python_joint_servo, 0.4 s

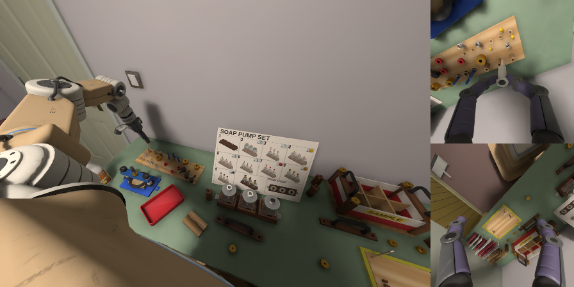R joints 157 46 -123 129 -79 44 104, 282 -314 356, 0 0 -100, 50 87 0, 126, tips 0 -74 146, 0 74 147. L joints 102 77 -119 50 -65 19 -28, 324 698 121, 20 -1 -98, 10 100 1, 11, tips 0 14 146, 0 -14 146. Torso joints 465. Base. Head 38 42. Camera 89 53 622, 59 45 -67, 61 -79 0
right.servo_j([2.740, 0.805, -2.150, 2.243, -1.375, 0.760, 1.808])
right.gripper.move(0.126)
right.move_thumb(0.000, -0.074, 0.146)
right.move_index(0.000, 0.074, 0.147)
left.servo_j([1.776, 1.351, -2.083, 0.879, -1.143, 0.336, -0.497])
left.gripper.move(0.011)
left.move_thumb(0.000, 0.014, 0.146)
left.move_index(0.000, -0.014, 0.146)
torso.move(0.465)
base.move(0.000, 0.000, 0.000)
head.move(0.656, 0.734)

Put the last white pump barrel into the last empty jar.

right.servo_j([2.739, 0.804, -2.151, 2.242, -1.375, 0.759, 1.807])
left.servo_j([1.939, 1.466, -1.952, 1.356, -1.349, 0.108, -0.363])
left.gripper.move(0.000)
left.move_thumb(0.000, 0.006, 0.142)
left.move_index(0.000, 0.000, 0.141)
